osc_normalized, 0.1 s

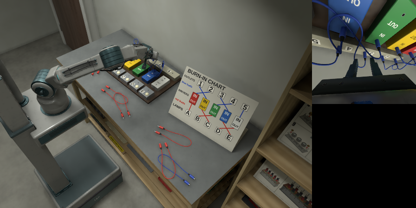R 734 -33 105, 55 36 -75, -55 83 -1, 34. Base. Camera -138 -1042 1164, 44 49 -75, 74 -67 -1

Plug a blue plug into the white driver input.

[-0.062, -0.085, 0.107, -0.042, 0.043, 0.041, 0.39, 0.000, 0.000, 0.000]
